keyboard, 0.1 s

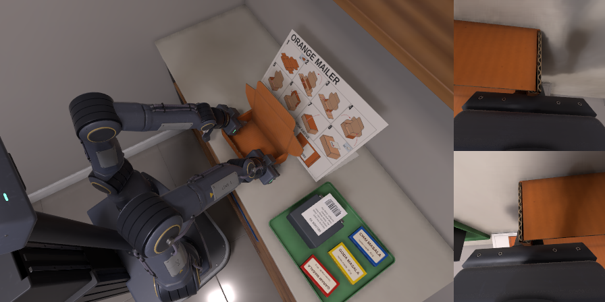R 119 839 314, 55 75 36, -54 0 84, 9. L 8 841 493, 55 76 35, -54 1 84, 10. Base. Camera 865, -6 91 40, 100 6 0

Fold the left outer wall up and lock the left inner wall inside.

R> x1 L> f1 x1
